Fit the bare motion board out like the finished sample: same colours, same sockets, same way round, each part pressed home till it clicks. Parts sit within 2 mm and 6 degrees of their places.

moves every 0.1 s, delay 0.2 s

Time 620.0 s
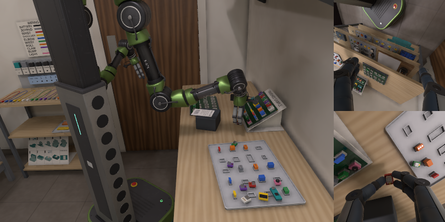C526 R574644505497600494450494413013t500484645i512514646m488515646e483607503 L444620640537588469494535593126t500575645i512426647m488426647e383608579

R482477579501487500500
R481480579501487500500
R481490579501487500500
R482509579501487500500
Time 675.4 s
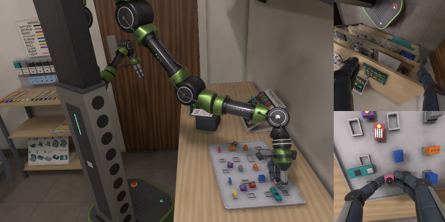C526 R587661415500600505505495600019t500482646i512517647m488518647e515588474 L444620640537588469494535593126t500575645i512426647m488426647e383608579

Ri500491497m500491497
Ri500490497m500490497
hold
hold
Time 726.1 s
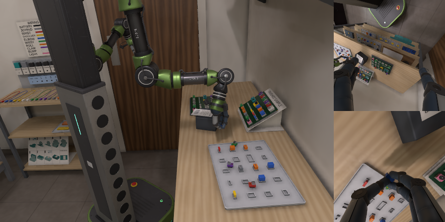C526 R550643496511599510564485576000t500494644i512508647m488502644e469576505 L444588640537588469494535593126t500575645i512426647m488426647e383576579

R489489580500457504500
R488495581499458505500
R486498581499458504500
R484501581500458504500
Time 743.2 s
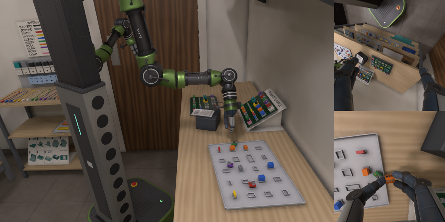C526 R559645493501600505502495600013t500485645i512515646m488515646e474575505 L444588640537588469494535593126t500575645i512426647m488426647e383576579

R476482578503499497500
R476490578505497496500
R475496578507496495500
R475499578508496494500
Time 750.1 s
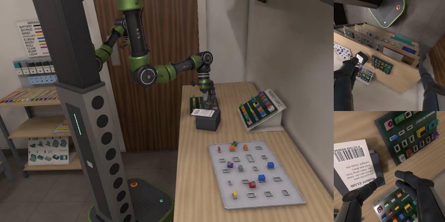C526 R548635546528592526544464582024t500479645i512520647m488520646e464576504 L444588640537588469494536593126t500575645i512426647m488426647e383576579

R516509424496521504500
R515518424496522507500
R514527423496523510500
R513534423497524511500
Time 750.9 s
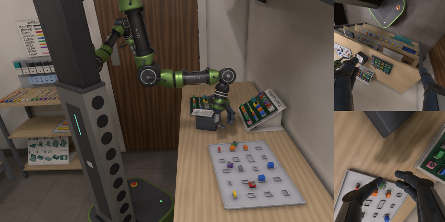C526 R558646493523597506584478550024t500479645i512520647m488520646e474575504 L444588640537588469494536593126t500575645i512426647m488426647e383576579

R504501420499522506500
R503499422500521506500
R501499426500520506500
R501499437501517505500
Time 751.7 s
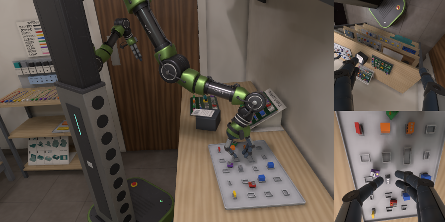C526 R560651442508600501600492505024t500479645i512520647m488520646e502566484 L444588640537588469494535593126t500575645i512426647m488426647e383576579

hold
hold
hold
hold
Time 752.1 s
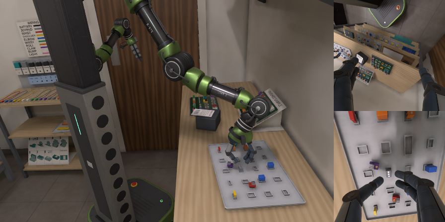C526 R559652438506600500600494501024t500479645i512520647m488520646e505563480 L444588640537588469494535593126t500575645i512426647m488426647e383576579

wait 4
R498499501
hold
hold
hold
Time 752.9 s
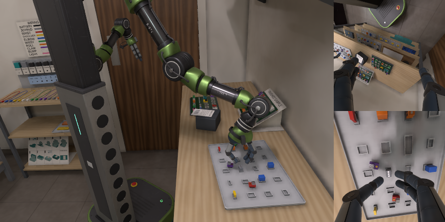C526 R559652438506600500600494501024t500479645i512520647m488520646e505563480 L444588640537588469494535593126t500575645i512426647m488426647e383576579

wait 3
R499506499t500501500i500498500m500499500
R499514499500501500500t500505499i500496499m500497499
R500518499t500501500i500498500m500499500
R499518499t500505498i500496498m500496499
R499513500t500498501i500501500m500500501
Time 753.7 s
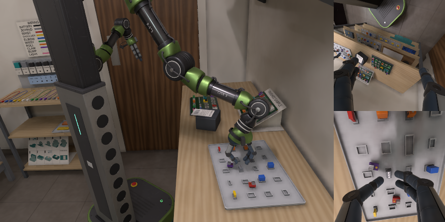C526 R559654438506600500600494501022t500480645i512519647m488520646e506563479 L444588640537588469494535593126t500575645i512426647m488426647e383576579

R499509500
hold
hold
hold
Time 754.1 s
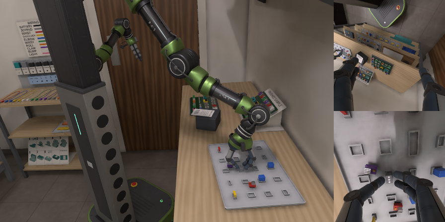C526 R559660438506600500600494500020t500481645i512517646m488518646e510560477 L445588640537588469494535593126t500575645i512426647m488426647e383576579

hold
Rt500505500i500496501m500495500
hold
Rt500505500i500495500m500495500
Rt500502499i500498499m500498499
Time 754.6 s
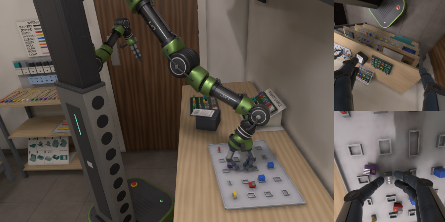C526 R560660438506600500600494500018t500482646i512517647m488517647e510559477 L444588640537588469494535593126t500575645i512426647m488426647e383576579

Rt500506498i500495498m500495498
Rt500509496i500493497m500492497
Rt500511496i500492497m500492497
hold
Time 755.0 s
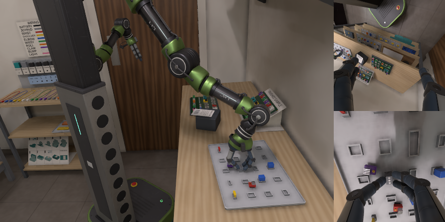C526 R560660438506600500600494500011t500486645i512514646m488513646e510559477 L444588640537588469494535593126t500575645i512426647m488426647e383576579

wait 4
R499491500
R499476500
R498468504500500499500
R498472510499499497500
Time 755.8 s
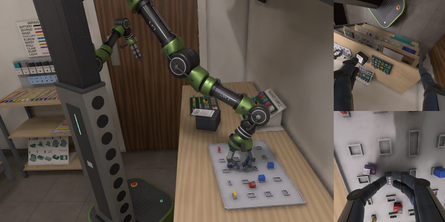C526 R560660438506600500600494500009t500487645i512513646m488513646e510560477 L444588640537588469494535593126t500575645i512426647m488426647e383576579

R497482524498499495500
R498492540498499493500
R497497557498499491500
R496499570498499490500
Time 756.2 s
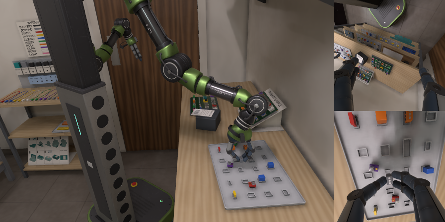C526 R560651441509600499600491501009t500487644i512513646m488513646e502566483 L444588640537588469494535593126t500575645i512426647m488426647e383576579

R494499578499500489500
R492498581500501489500
R490493582502501488500
R489484582504502488500
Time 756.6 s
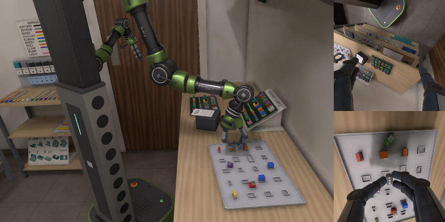C526 R560650463520598496598480502009t500487644i512513646m488513646e487573496 L445588640537588469494535593126t500575645i512426647m488426647e383576579

R487474582505503487500
R486466581507504487500
R484466581509505490500
R483472581510505494500
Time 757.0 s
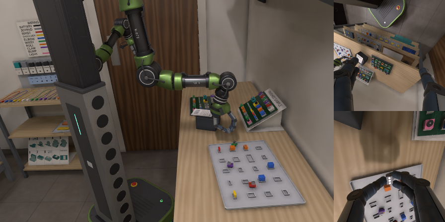C526 R557645492533594497594467499009t500487644i512513646m488513646e470576504 L444588640537588469494535593126t500575645i512426647m488426647e383576579

R481481580511505499500
R480490580510505503500
R479496580509504506500
R478499580507503509500
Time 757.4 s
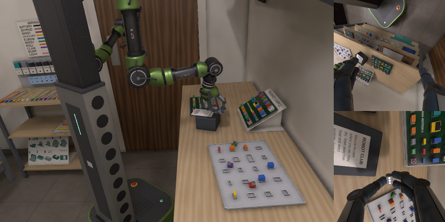C526 R552635521542591503590459490009t500487644i512513646m488513646e460575504 L444588640537588469494535593126t500575645i512426647m488426647e383576579

R476502579504501512500
R474507579501499514500
R472516580498497515500
R470526580496496516500
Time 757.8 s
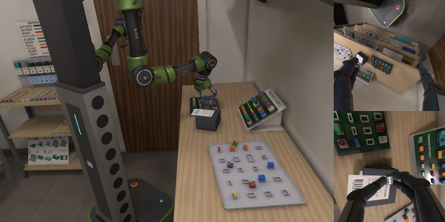C526 R545634549534594508593468483009t500487644i512513646m488513646e464576504 L444588640537588469494535593126t500575645i512426647m488426647e383576579

R470530576494495515500
R471529570493495513500
R475523558495496509500
R480517543497498505500
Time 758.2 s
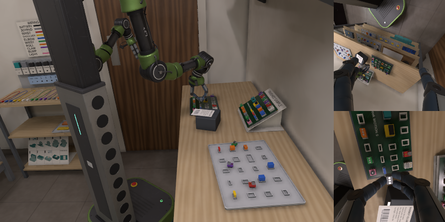C526 R535642576516599504598484488009t500487644i512513646m488513646e478574515 L444588640537588469494535593126t500575645i512426647m488426647e383576579

R487515526
R493515513
R498513504
hold
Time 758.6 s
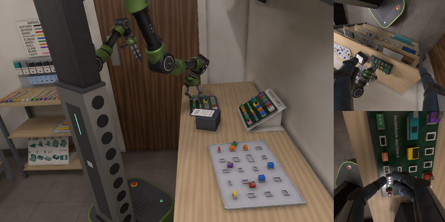C526 R527650593508600499599491492009t500487644i512513646m488513646e486570528 L444588640537588469494535593126t500575645i512426647m488426647e383576578

hold
R500500500
hold
hold
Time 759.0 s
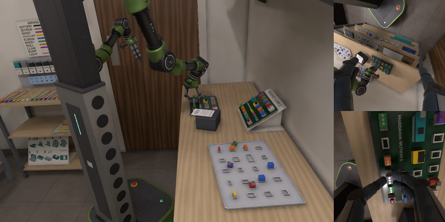C526 R527653594508600499599492492009t500487644i512513646m488513646e487570530 L444588640537588469494535593126t500575645i512426647m488426647e383576578

hold
hold
hold
R500500499
hold
hold
R500499499
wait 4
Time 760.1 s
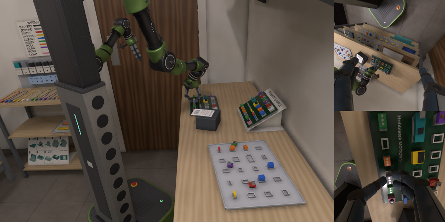C526 R527653594508600500599492492009t500487644i512513646m488513646e487569530 L444588640537588469494535593126t500575645i512426647m488426647e383576578

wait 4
R499503499499499498500
R499506498498498496500
R499508498
R499507499
R499508499500500499500
R499508499
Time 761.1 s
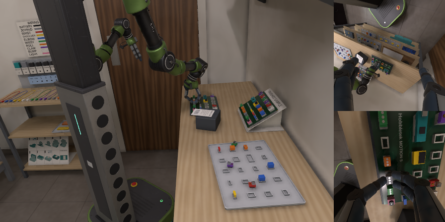C526 R527655594511599498599489493009t500487644i512513646m488513646e487569531 L444588640537588469494535593126t500575645i512426647m488426647e383576578

R499509499t500508497i500492497m500492497
R500508499
R500508498
R500507498
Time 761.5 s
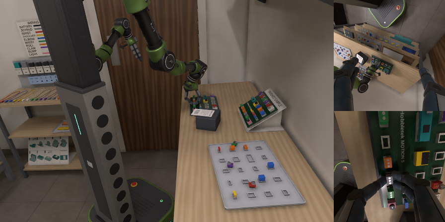C526 R527658594512599498599488493009t500487644i512513646m488513646e487569531 L444588640537588469494535593126t500575645i512426647m488426647e383576578

R499504498
R499500498
hold
hold
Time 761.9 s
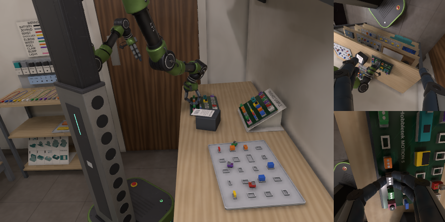C526 R527658594512599498599487493009t500487644i512513646m488513646e487569532 L444588640537588469494535593126t500575645i512426647m488426647e383576579

hold
hold
R499500499t500504499i500496499m500495499
Rt500499500i500499500m500499500
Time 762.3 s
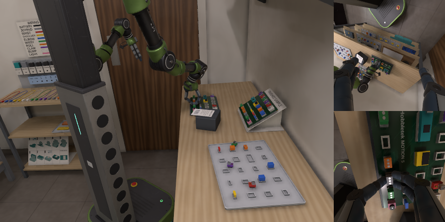C526 R527658594512599498599488493009t500487644i512513646m488513646e487569531 L444588640537588469494535593126t500575645i512426647m488426647e383576579

R500499499t500498500i500501500m500501500
R500497499t500498500i500502500m500502500
R499495498
R499493499
R499492499
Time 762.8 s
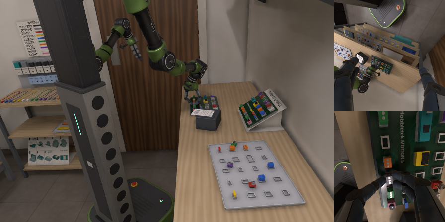C526 R527657594512599498599488493013t500485644i512515646m488515646e487569531 L444588640537588469494535593126t500575645i512426647m488426647e383576578

R500492499
Rt500498500i500501500m500501500
Rt500498501
Rt500497501m500502500
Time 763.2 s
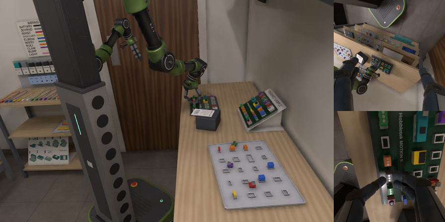C526 R527655594512599498599488493014t500485644i512516646m488516646e486570530 L444588640537588469494535593126t500575645i512426647m488426647e383576578

Ri500501500
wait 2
R499494499e501494501 L499494499e501495501
R499486499e501486501 L499486499e501487501
R499477500e501478501 L500477499e501479501
R499474499e501474501 L500474499e501475501
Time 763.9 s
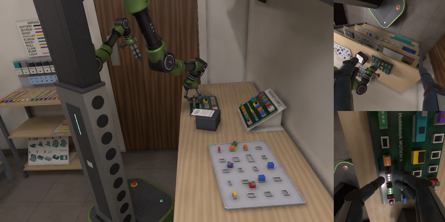C526 R527654594512599498599488493018t500482645i512517646m488517646e486570530 L444588640537588469494536593126t500575645i512426647m488426647e383575578

R499475499e501473502 L500475499e500474500
R499482499e502480502 L499482499e500481500
hold
hold
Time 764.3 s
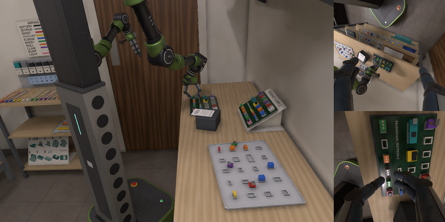C526 R527646594512599498599488493018t500482645i512517646m488518646e486562530 L444579640537588469494535593126t500575645i512426647m488426647e383567579

hold
hold
R500499499 B506506494
B516516482
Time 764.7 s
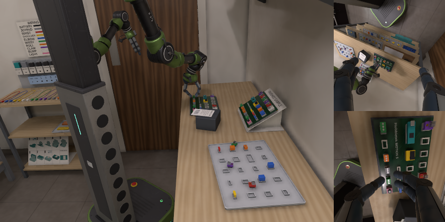C526 R527644594512599498599488493019t500482645i512517646m488518646e486559530 L444577640537588469494535593126t500575645i512426647m488426647e383565578

B527527469
B535534461
B538537458
B535535461
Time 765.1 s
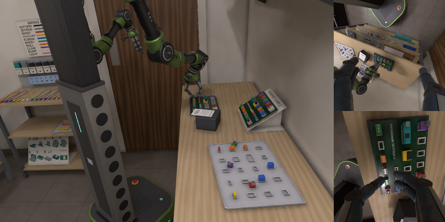C526 R530643595512599498599488489019t500482645i512517646m488518646e486559535 L449576644535588468498535594126t500575645i512426647m488426647e385565588

B527527469
B515515482
hold
hold
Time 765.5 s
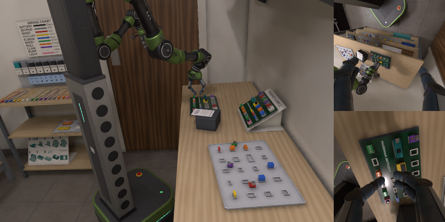C526 R536644605512599495597488478019t500482645i512517646m488518646e485559547 L461578664531587463509536593126t500575645i512426647m488426647e391565611

hold
hold
hold
hold
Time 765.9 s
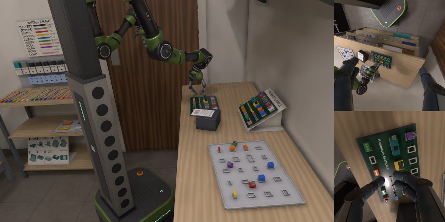C526 R536644602512599496596488477019t500482645i512517646m488518646e484559546 L462577660531588464510535593126t500575645i512426647m488426647e391565611

hold
hold
hold
hold
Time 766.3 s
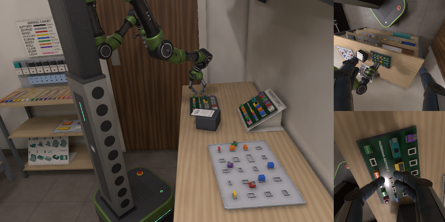C526 R536644604512599496597488477019t500482645i512517646m488518646e485559547 L462578664531588463510536593126t500575645i512426647m488426647e391565612

hold
hold
R500500498t500503500i500497500m500497500
R501500493t500503499i500498499m500498499 L499500500
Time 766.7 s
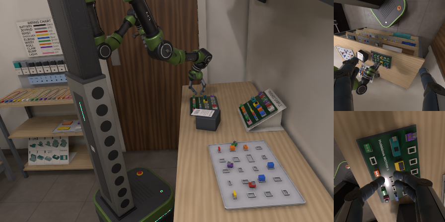C526 R536644603512599496597488477019t500482645i512517646m488518646e485559547 L462577662531588463510535593126t500575645i512426647m488426647e391565612

R504500481500502500500t500503500i500498500m500497500
R507500467500503500500t500502499i500498499
R511499449501505500500t500506498i500496499m500496499
R515495435501506499500t500501500i500500501m500499500
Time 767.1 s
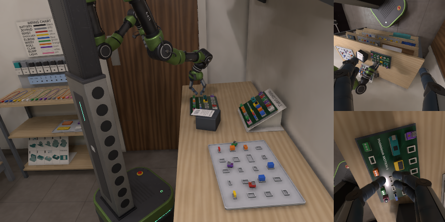C526 R536644601512599496596488477014t500484645i512515646m488515646e484560546 L462577663531588463510536593126t500575645i512426647m488426647e391565612

R517486425502508498500t500504499i500498500m500497499
R518476421502509496500t500498501i500501501m500500501
R518475418502510494500t500497502m500501501
R519479417502510493500t500497502
